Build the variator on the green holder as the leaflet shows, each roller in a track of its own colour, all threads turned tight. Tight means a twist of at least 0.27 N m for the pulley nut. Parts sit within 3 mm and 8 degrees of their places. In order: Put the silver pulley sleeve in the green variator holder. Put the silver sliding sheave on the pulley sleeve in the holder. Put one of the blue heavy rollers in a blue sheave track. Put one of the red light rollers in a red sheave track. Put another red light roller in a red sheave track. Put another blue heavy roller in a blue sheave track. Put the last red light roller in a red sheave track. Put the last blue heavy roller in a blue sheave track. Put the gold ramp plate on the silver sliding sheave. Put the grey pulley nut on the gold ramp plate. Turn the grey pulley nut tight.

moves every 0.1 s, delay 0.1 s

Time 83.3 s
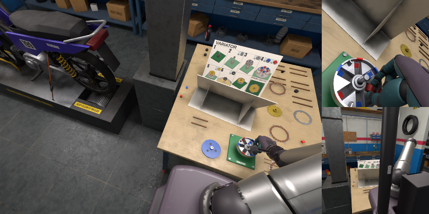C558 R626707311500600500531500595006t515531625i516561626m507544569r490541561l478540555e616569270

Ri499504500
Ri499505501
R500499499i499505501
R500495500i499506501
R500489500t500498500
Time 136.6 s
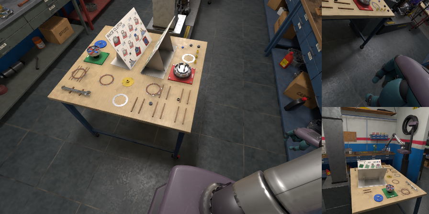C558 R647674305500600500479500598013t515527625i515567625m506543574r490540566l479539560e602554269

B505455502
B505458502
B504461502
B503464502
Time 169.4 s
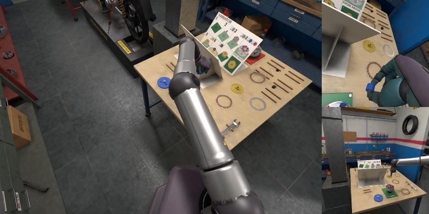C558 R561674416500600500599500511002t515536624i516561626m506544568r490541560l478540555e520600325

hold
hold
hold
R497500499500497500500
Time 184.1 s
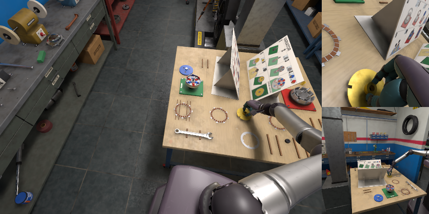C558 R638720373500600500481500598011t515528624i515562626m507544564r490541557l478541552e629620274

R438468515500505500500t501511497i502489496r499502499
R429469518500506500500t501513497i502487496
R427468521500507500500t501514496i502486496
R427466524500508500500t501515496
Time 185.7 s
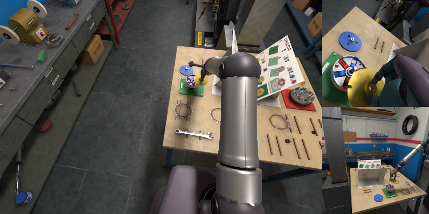C558 R566688419499600499527501596010t515529624i516563626m507545563r490543556l478541551e553581323

R484516527501509499500
R492510514
hold
hold
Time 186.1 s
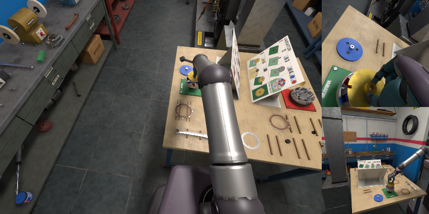C558 R560694430500600500538500592010t515529624i516563626m507545563r490543556l478541551e543596328

R501500499
hold
hold
hold
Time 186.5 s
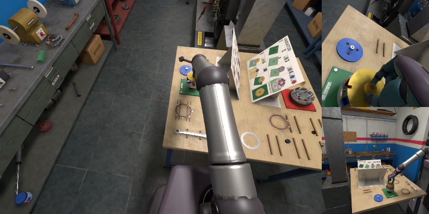C558 R559695431500600500539500592010t515529624i516563626m507545563r490543556l478541551e543597328

hold
R502499498
R503498498
hold
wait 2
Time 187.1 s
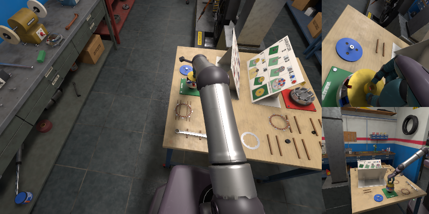C558 R560694431500600500539500592010t515529624i516563626m507545563r490543556l478541551e543597328

hold
R501500498500501501500t503515496
R501502497501502501500
R501504496501503502500
R501505496502503501500
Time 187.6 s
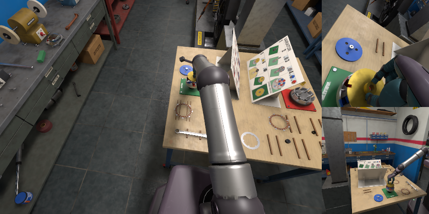C558 R560695431500600500540500592011t516529624i516563626m507545563r490543556l478541551e543597328

R501505497501503501500
R501506497
R501506498
R500507498
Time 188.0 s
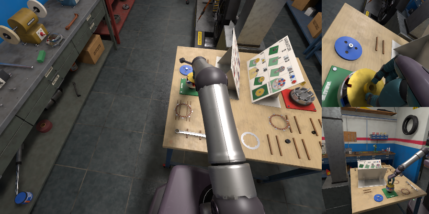C558 R560697430499600501542500591011t516529624i516563626m507545563r490543556l478541551e542598329

R500507499
R500498498
hold
hold
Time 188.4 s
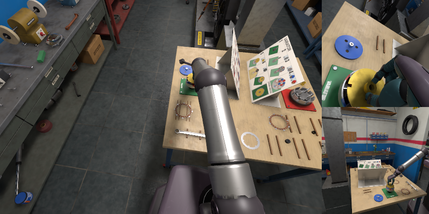C558 R560699430499600501543500590010t517529624i516563626m507545563r490543556l478541551e542600329

hold
hold
hold
hold
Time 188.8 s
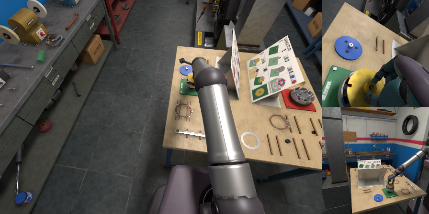C558 R560698430499600501543499590010t517529624i516563626m507545563r490543556l478541551e542598329

R501500498
hold
R500501498
R500502498
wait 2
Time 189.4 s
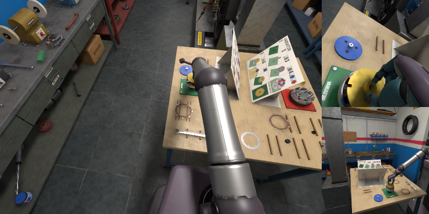C558 R560698430499600501543499590010t517529624i516563626m507545563r490543556l478541551e542599329

R500501498
R500500498
R501499498
Rt500514496
R500498496
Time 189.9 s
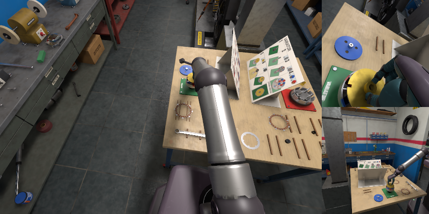C558 R560698430499600501543499590010t517529624i516563626m507545563r490543556l478541551e542599329

R500497496
R500498497
R500497498
hold
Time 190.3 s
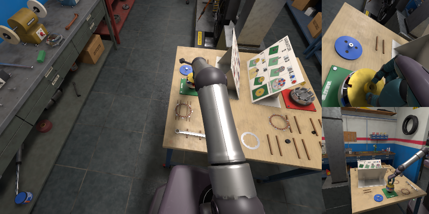C558 R560697430499600501543499590010t516529624i516563626m507545563r490543556l478541551e542598328

R500499498
R500500499
hold
R500501499
R500501500
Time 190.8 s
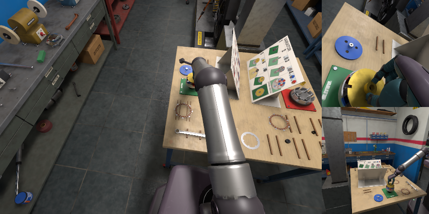C558 R560697430499600501543499590010t515529624i516563626m507545563r490543556l478541551e542598329

R501501500
R500500500
R501499500t503514496i501485495
R501499500
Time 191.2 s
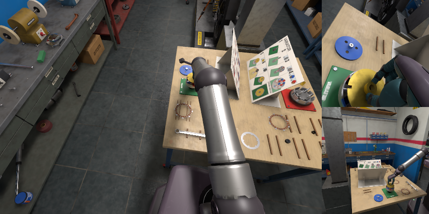C558 R560698431499600501543499590010t515529624i516563625m507545563r490543556l478541551e542599329

R502497499
R501496498
R501498498
hold
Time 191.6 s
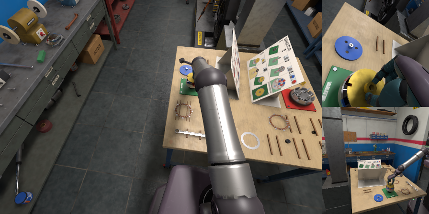C558 R560698431499600501543500590010t517529624i515563625m507545563r490543556l478541551e542599329

R501501498
R501501498t500514496
R501502498
R500503499
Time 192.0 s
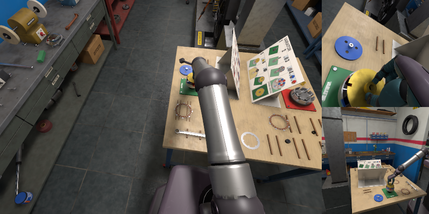C558 R560698431499600501543499590010t517529624i515563625m507545563r490543556l478541551e542599329

hold
R500502499
hold
R500501499
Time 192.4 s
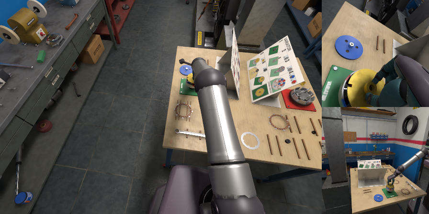C558 R560699431499600501543500590010t516529624i515563625m507545563r490543556l478541551e542600329

R500501499
R500502499
R500502498
R500502498
